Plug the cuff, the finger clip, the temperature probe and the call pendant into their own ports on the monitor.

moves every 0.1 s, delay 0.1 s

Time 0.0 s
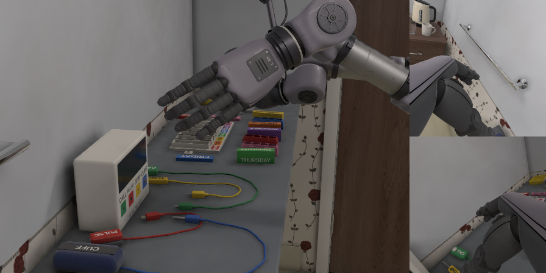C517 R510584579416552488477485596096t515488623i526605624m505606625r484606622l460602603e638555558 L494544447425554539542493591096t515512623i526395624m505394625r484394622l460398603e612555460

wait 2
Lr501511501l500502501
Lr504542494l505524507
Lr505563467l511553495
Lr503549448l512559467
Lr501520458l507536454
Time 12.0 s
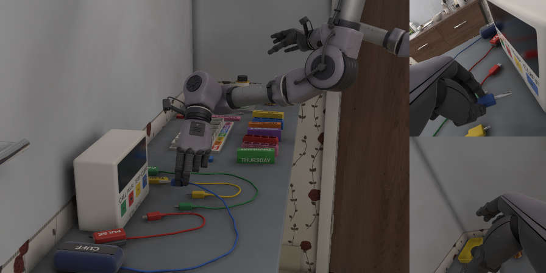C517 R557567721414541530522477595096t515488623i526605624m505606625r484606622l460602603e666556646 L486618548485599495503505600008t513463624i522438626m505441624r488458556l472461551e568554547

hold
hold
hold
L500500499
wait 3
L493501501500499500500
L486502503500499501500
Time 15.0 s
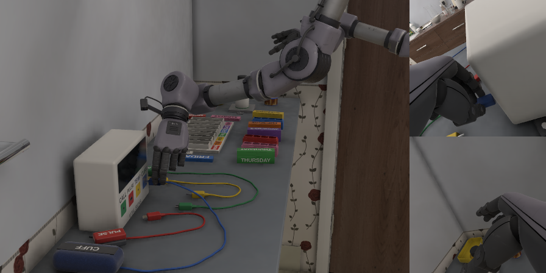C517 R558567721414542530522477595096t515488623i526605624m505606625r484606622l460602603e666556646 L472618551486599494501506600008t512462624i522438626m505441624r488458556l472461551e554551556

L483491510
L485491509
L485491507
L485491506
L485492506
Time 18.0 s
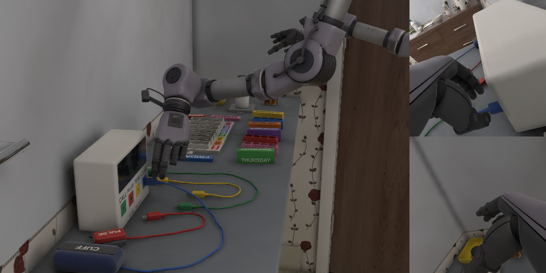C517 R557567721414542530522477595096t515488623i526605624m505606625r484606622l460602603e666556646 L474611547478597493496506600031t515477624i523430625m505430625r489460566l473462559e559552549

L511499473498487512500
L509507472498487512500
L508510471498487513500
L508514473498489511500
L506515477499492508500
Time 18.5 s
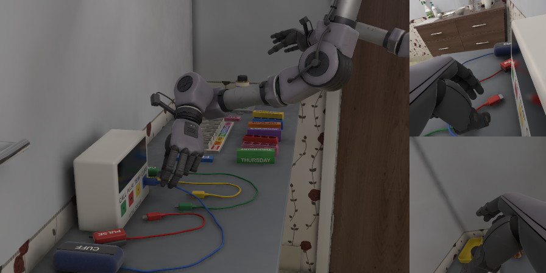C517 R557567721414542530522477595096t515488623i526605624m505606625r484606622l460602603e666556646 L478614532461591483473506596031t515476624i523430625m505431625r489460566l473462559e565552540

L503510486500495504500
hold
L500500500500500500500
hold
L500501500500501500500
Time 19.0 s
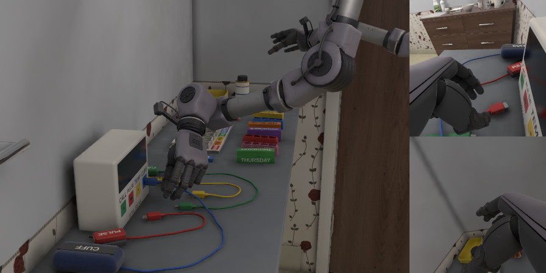C517 R557567721414542530522477595096t515488623i526605624m505606625r484606622l460602603e666556646 L479616529458589482469505595031t515476624i523430625m505431625r489460566l473462559e565552539

L495504497499507499500
L489508494497514499500
L486510492497518499500
L487512493497517499500
L490514494498514499500
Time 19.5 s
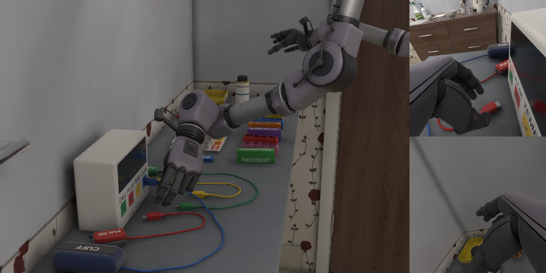C517 R557567721414542530522477595096t515488623i526605624m505606625r484606622l460602603e666556646 L474620527457589487487508599031t515476624i523430625m505431625r489460566l473462559e565552538

L493516496499509499500
L497514498
L499510500500502500500
L500506501
L500503500500500500500
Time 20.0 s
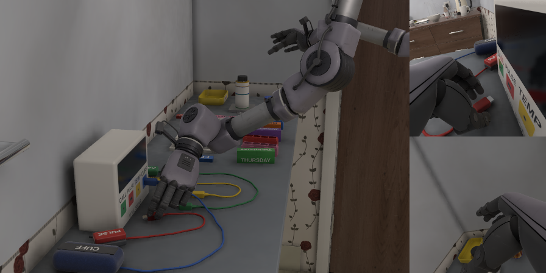C517 R557567721414542530522477595096t515488623i526605624m505606625r484606622l460602603e666556646 L472626525456590490499510599031t515476624i523430625m505431625r489460566l473462559e564551538

L500500500
hold
Li500501500m500501500
Lt500497500i500504500m500504500
Li500504500m500504500
Lt500497500i500504500m500505500
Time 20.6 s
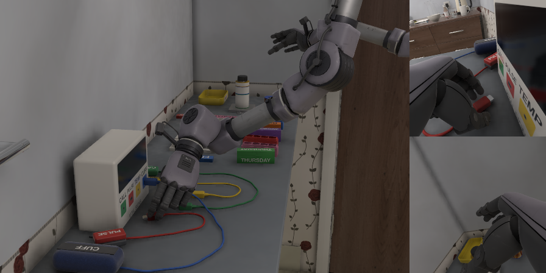C517 R557567721414542530522477595096t515488623i526605624m505606625r484606622l460602603e666556646 L472626525456590490499510599029t515476624i522431625m505432625r489460566l473462559e564551539

Lt500497500i500504500m500505500
Li500504500m500505500
Lt500497500i500505500m500505500
Lt500497500i500505500m500505500
Lt500497500i500505500m500505500
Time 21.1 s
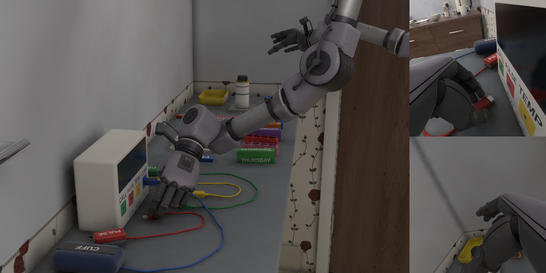C517 R557567721414542530522477595096t515488623i526605624m505606625r484606622l460602603e666556646 L472626525456589490499510599016t515471624i522439625m505440625r489460566l473462559e564551539

Lt500497500i500505500m500501500
Lt500501501i499506500m500499500
Lt500501500i499506499
Lt500496499i500503499m500503499
Lt501491498i500504498m500505498r500500498l500500498
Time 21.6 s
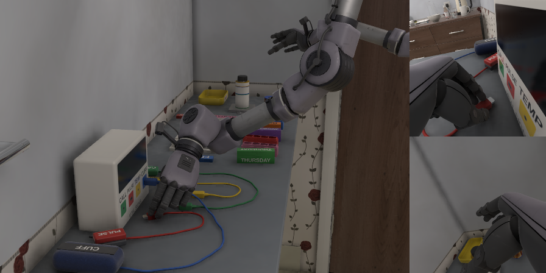C517 R557567721414542530522477595096t515488623i526605624m505606625r484606622l460602603e666556646 L472626525456589490499511599014t515471625i521443626m505441626r489460566l473462559e564551539

Lr500500497
Li500505498m500504499r500500497l500500497
Lt500493498r500500497
Lr500499498l500499498
Lm500504498
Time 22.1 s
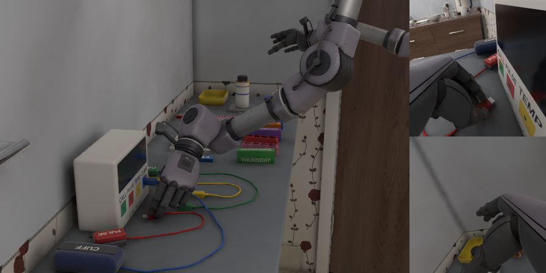C517 R557567721414542530522477595096t515488623i526605624m505606625r484606622l460602603e666556646 L472626525456589490499510599011t515469624i521443625m505443626r489460562l473462556e564551539

hold
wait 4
L506501499500506500500
L512501497500512500500
L516500495500514500500
L515500495500513500500t501491498m500505498r500500499l500500499
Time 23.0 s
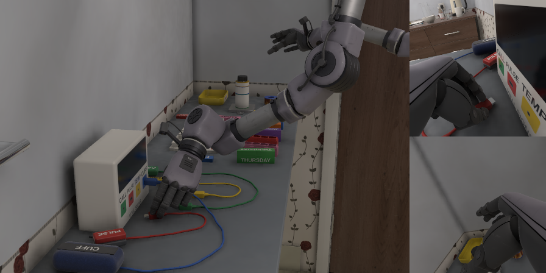C517 R557567721414541530522477595096t515488623i526605624m505606625r484606622l460602603e666556646 L474626525456589493506511599011t515469624i521444625m505443625r489459561l473461555e568551535

L509500497500509500500
Lt501489497i500505499m500507497r500499498l500500498
Lt501488497m500508497r500499498l500499498
Lt501490498m500507497r500499497l500499498
Lt501492498i500503499m500505498r500500498
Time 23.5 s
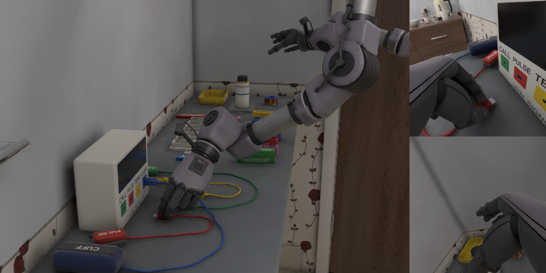C517 R557567721414542530522477595096t515488623i526605624m505606625r484606622l460602603e666556646 L478626524455589499519511598009t515469624i521445625m505443626r488458559l473461553e574550529

Lt500497499i500501499m500502499r500500501l500501500
Lt500500499i500499500m500499500l500501501
Lt500501500
Li500498500m500499500
Lt500501500i500498500m500499500
Lt500503500i500496500m500497500
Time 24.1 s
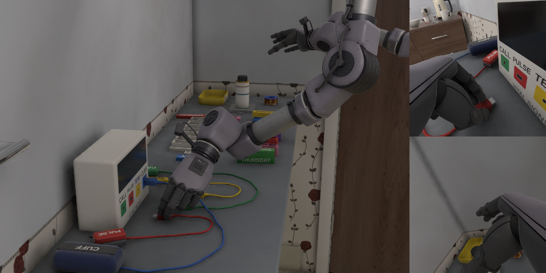C517 R557567721414542530522477595096t515488623i526605624m505606625r484606622l460602603e666556646 L478626524455589499519511598013t515471624i521444625m505441626r488458559l473461553e574550529

Lt500507499i501492500m500492499r500501502l500500502
Lt500508500i501488500m500490499r500502504l500501504
Lt500505500r500501505l500501504
Lt500501500r500501504l500501504
Lt500498500
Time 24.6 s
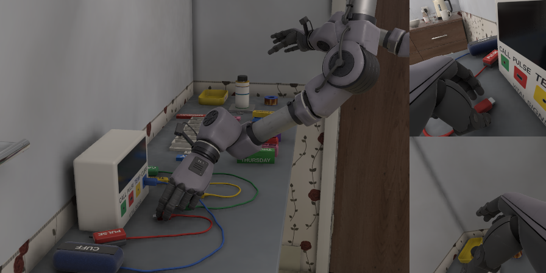C517 R557567721414542530522477595096t515488623i526605624m505606625r484606622l460602603e666556646 L478626524455589499519511598032t515478624i522431625m505431625r489460565l473462558e574550529

Lr500500502
Lr500500501
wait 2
L500499500
L500498500
L500498499
hold
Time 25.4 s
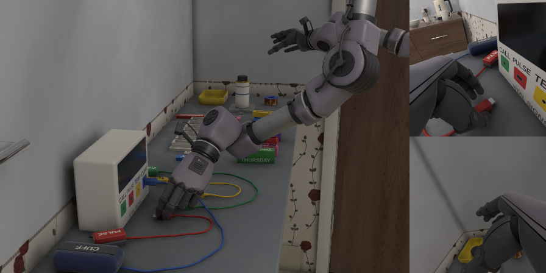C517 R557567721414542530522477595096t515488623i526605624m505606625r484606622l460602603e666556646 L478626524455589499519511598031t515476624i522431625m505431625r489460566l473463559e574550528

hold
hold
L500500501501496495500t500497500i500502500m500502500
L501501501501492490500m500501500
L500501503501491487500t500500501i500501500
L501502502501491486500t500499500i500501500m500501500
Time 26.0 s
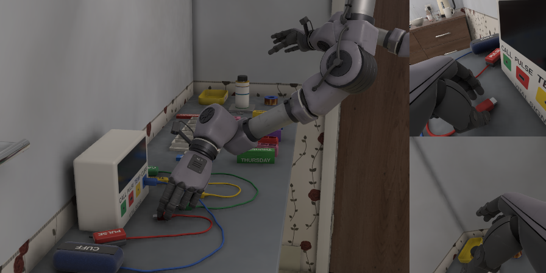C517 R557567721414542530522477595096t515488623i526605624m505606625r484606622l460602603e666556646 L478626524463593497513508599027t515474624i522432625m505432625r489460566l473463559e570550531

L502502501501490486500t500493498i500503499m500504499r500500499l500500499
L501502501501490487500t500498499i500501500m500501500r500501500l500500501
L500502501500494491500t500501500r500500501l500500501
L500500501500498496500t500503501r500500501
L501500500
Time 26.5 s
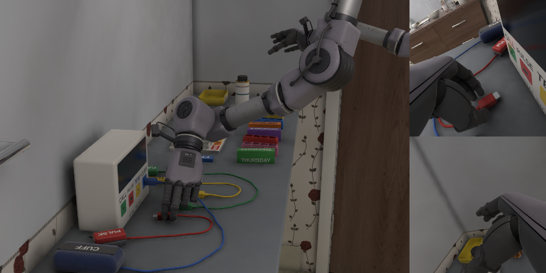C517 R557567721414541530522477595096t515488623i526605624m505606625r484606622l460602603e666556646 L480627525483598495501505600024t515472624i522433625m505433625r489460566l473463560e562550536

hold
Lt500499500i500501500m500501500
L499500500t500495500i500504500m500504500
L500501499i500504500
L500501499t500496500i500505500m500504500
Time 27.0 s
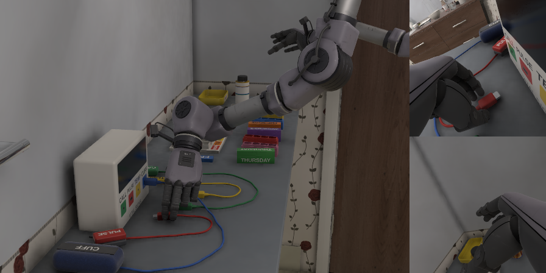C517 R557567721414542530522477595096t515488623i526605624m505606625r484606622l460602603e666556646 L480627525483598495501505600022t515472624i522435625m505434625r489460566l473463560e562550536

Lt500496500i500505500m500504500
Lt500501500i500505500m500504500
Li500499500m500504500
Lm500505501
Lm500505500
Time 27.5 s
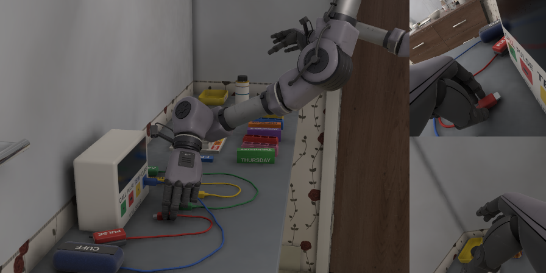C517 R557567721414542530522477595096t515488623i526605624m505606625r484606622l460602603e666556646 L480627524483598495501505600015t515470624i522439626m505441625r489460566l473463560e562550536

Lm500503500
Lt501488497i499507498m500504497r500500498l500500499
Lt502481494i499511497m500507496r500500497l500500497
Lr500500497
Lt502480493i499511496m500508496r500500497l500500497
